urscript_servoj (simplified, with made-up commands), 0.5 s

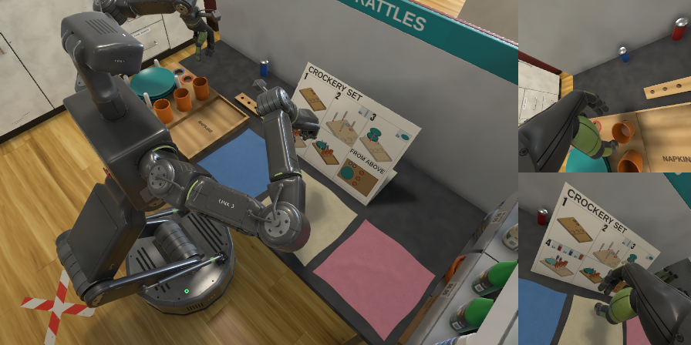R joints 128 71 -102 127 -100 86 -115, 414 -287 1020, 0 1 -100, 98 -18 0, 21, tips 15 29 124, 24 65 125, 7 65 125, -10 40 66, -21 39 59. L joints 112 53 -89 110 90 -101 81, 433 233 1008, -29 -12 -95, -85 -42 32, 56, tips 15 -12 124, 24 -82 126, 6 -82 125, -10 -40 66, -21 -39 59. Torso joints 322. Base. Camera -82 -699 1753, 37 44 -82, 77 -64 0
right: servoj([2.2254, 1.2446, -1.7809, 2.2215, -1.7411, 1.5022, -2.0004])
right: rq_move(200)
right: set_thumb([0.015, 0.029, 0.124])
right: set_index([0.024, 0.065, 0.125])
right: set_middle([0.007, 0.065, 0.125])
right: set_ring([-0.010, 0.040, 0.066])
right: set_little([-0.021, 0.039, 0.059])
left: servoj([1.9539, 0.9293, -1.5559, 1.9215, 1.5713, -1.7677, 1.4155])
left: rq_move(107)
left: set_thumb([0.015, -0.012, 0.124])
left: set_index([0.024, -0.082, 0.126])
left: set_middle([0.006, -0.082, 0.125])
left: set_ring([-0.010, -0.040, 0.066])
left: set_little([-0.021, -0.039, 0.059])
set_torso([0.322])
set_base([0.000, 0.000, 0.0000])

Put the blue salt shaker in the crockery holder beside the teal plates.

right: set_middle([0.007, 0.066, 0.124])
right: set_ring([-0.010, 0.040, 0.065])
right: set_little([-0.021, 0.039, 0.060])
left: servoj([1.9143, 0.9052, -1.5343, 1.8832, 1.4730, -1.6515, 1.0247])
left: rq_move(108)
left: set_index([0.024, -0.082, 0.125])
left: set_little([-0.021, -0.039, 0.060])
set_base([0.000, 0.000, 0.0001])
